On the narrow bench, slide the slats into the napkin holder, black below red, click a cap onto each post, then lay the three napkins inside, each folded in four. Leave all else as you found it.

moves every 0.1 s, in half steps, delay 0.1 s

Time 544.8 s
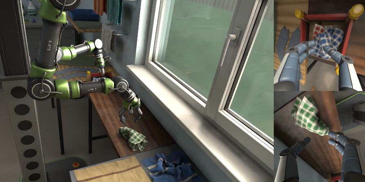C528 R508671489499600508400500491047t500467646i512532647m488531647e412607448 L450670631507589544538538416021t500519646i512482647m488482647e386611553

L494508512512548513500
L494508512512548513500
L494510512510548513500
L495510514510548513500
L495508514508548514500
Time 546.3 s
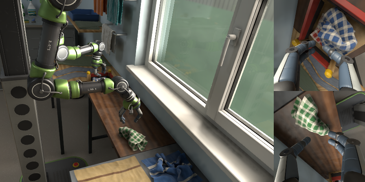C528 R508671489499600508400500491047t500467646i512532647m488531647e412607448 L448676639527589535443545431021t500519646i512482647m488482647e392611561

L495508514492548516500
L495508516489548516500
L495508516489548516500
L495508516489546516500
L495508514489544516500
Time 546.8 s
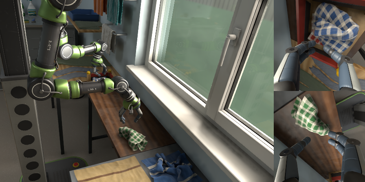C528 R508671489499600508400500491047t500467646i512532647m488531647e412607448 L447678642527594521419534452021t500519646i512482647m488482647e397610568

L497506512488538514500
L498504511490532513500
L499502508490524510500
L498502504495516506500
L498500501
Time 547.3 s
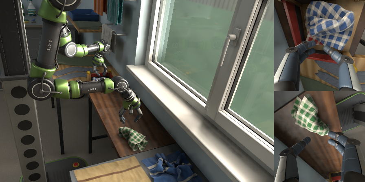C528 R508671489499600508400500491047t500467646i512532647m488531647e412607448 L447679644522597507407524470021t500519646i512482647m488482647e402609575

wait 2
L499498498
hold
L499500498
L499504498500500503500
L499512498498500507500
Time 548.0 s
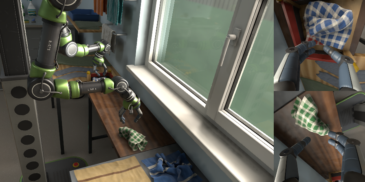C528 R508671489499600508400500491047t500467646i512532647m488531647e412607448 L447680644522597506407523473021t500519646i512482647m488482647e402609576

L500520497497500512500
L502530496495498516500
L502534496494498519500
L504534495494498519500
L505530486494500519500
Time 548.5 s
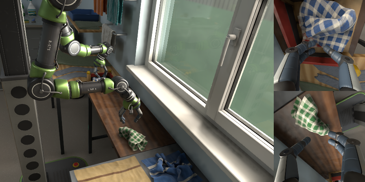C528 R508671489499600508400500491047t500467646i512532647m488531647e412607448 L447685644513599504405513471021t500519646i512482647m488482647e406607579

L507524480494500519500
L507524480496500515500
L505524484497500512500
L503522490
L501518494
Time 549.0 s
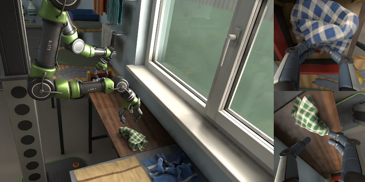C528 R508671489499600508400500491047t500467646i512532647m488531647e412607448 L448690641501600500404502471021t500519646i512482647m488482647e411605584

hold
hold
L499500498500500500500
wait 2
L498488501500502497500i500500499
L497476502502504493500
